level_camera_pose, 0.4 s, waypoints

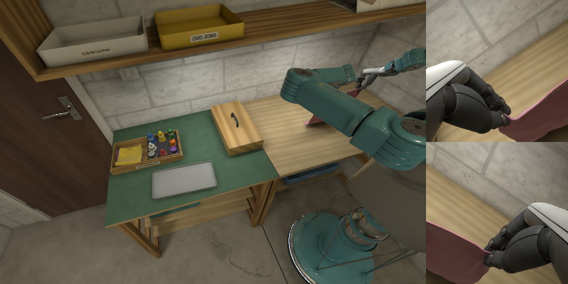R 713 595 856, -20 98 -6, -26 0 97, 0, tips 15 42 125, 22 50 126, 4 46 124. L 513 602 805, 20 98 6, 25 0 -97, 0, tips 13 -40 125, 21 -49 125, 5 -49 126. Base. Camera 1609, -4 75 66, 100 6 0
R678649464480598494474500597000t500500500i500500500m500500500 L628650451520598506525500403000t500500500i500500500m500500500 B500500500

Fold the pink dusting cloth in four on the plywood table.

R680654457480598494474501597000t503525489i497483492m501495497 L630655444520598505525500403000t504474488i498516492m500509495
